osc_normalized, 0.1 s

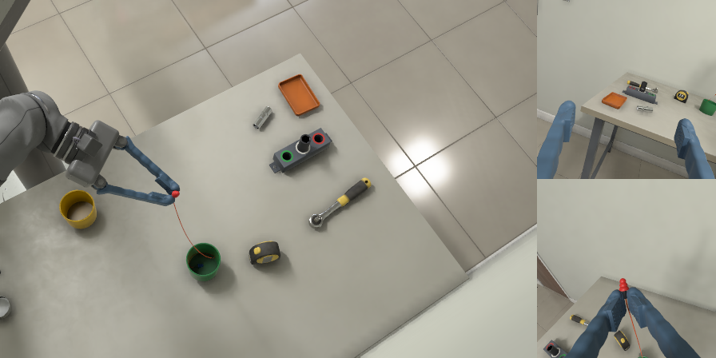R 625 -304 495, 92 -3 -39, -5 -100 -6, 3. L 423 422 150, 88 -47 -7, -46 -88 11, 124. Camera 807 -657 1495, -3 40 -92, 95 30 10

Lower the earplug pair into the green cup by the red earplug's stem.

[0.017, 0.022, -0.062, -0.011, 0.016, 0.000, 1.00, 0.000, 0.000, 0.000, 0.000, 0.000, 0.000, -1.00]
